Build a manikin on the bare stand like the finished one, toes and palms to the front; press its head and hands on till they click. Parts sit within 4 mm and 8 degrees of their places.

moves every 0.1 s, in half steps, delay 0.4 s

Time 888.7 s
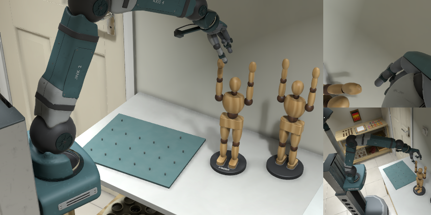C532 R543687630545588487530499595035t515512624i515581625m507543575e451614552

hold
R500514502t500506500i500495500
R500528502500502502500
R500532500i500495500
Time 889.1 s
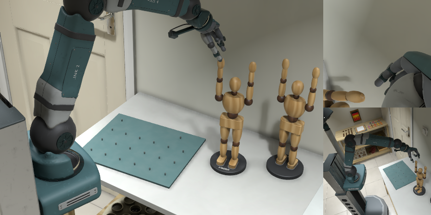C532 R540687631548587488525500597035t515512624i515581625m507543575e449614551

R500526500t500504500i500495500
R500516500t500504500i500495500
R500506500i500495500
Rt500504500i500495500
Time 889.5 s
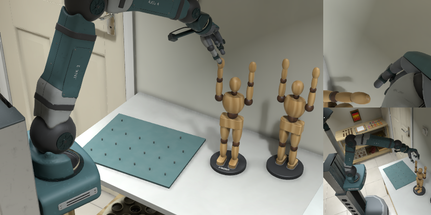C532 R540690631547588488525500597028t515517624i515577625m507543575e449614552

Rt500504500i500495500
Rt500504500i500495500
Rt500504500i500495500
Rt500505500i500495500
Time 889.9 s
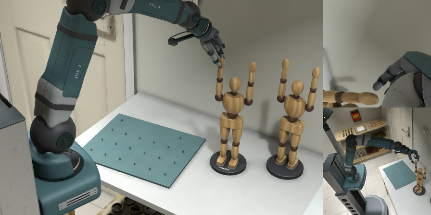C532 R540693631547588488525500597022t515521624i515572625m507543575e450614553

Rt500505500i500495500
Rt499505500i500494500
Rt499505500i500494500
Rt500505500i501494500
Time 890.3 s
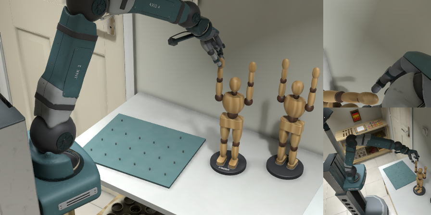C532 R540693631547588488525500597014t516526625i516565626m507543575e450614553

Rt500503500i500497500
Rt501504498i501495498m500500499
Rt501508497i501491496m500500497
Rt501511497i502489496
